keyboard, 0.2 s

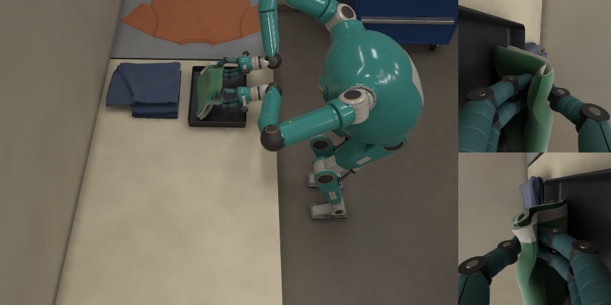R -43 1560 1556, -97 23 2, 23 97 0, 6, tips 0 -18 147, 12 5 147, -12 5 147. L -51 1561 1384, -97 23 1, -23 -97 1, 7, tips 0 16 147, 12 -8 146, -12 -7 147. Base. Camera 1651, 0 81 58, 100 0 0

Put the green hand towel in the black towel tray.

R> x6 L> x7
